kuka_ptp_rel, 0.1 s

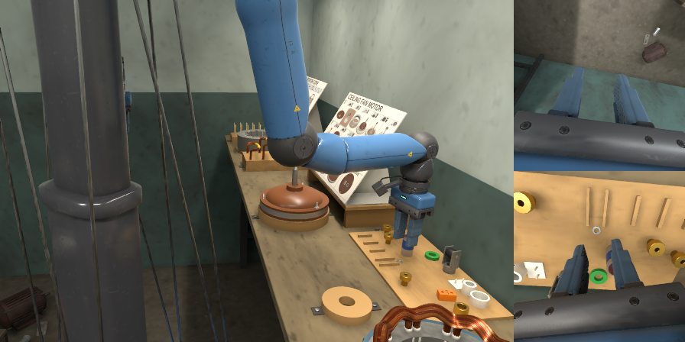R joints 37 6 84 1 -90 -2, 410 -452 64, 0 1 -100, 57 82 0, 31. L joints 44 -7 125 1 -103 -2, 347 458 217, 19 18 -97, -67 74 1, 40. Torso joints 845. Base. Camera -520 -591 515, 81 49 -32, 52 -85 2

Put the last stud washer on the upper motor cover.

R: PTP_REL {A1 -0.01, A2 0.28, A3 -1.59, A4 0.00, A5 1.31, A6 -0.01}
